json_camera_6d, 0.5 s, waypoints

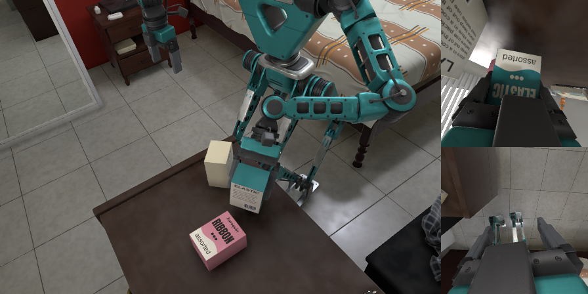R -168 -263 997, 10 67 73, -72 -46 52, 94. L 71 104 797, -27 96 7, 94 28 -20, 84. Camera 749, -10 -67 -73
{"right": {"position": [-0.168, -0.263, 0.997], "rotation": [-0.690, 0.576, -0.438, -0.717, -0.464, 0.520], "gripper": 0.094}, "left": {"position": [0.071, 0.104, 0.797], "rotation": [0.212, -0.007, 0.977, 0.939, 0.278, -0.202], "gripper": 0.084}}

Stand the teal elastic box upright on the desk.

{"right": {"position": [-0.168, -0.263, 0.997], "rotation": [-0.690, 0.576, -0.438, -0.717, -0.464, 0.520], "gripper": 0.094}, "left": {"position": [0.072, 0.110, 0.809], "rotation": [0.372, 0.075, 0.925, 0.881, 0.284, -0.377], "gripper": 0.082}}
